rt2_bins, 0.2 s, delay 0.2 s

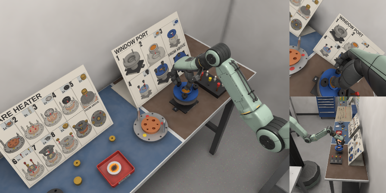R 709 115 1017, 0 -1 -100, 98 22 0, 36, tips 20 29 149, 30 84 150, 8 84 150, -13 48 80. Camera 90 686 1899, 55 -34 -76, -53 -85 0

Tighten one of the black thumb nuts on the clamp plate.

0 125 129 128 127 128 152 175 128 128 128 128 128 128 128 128 128 128 128 128
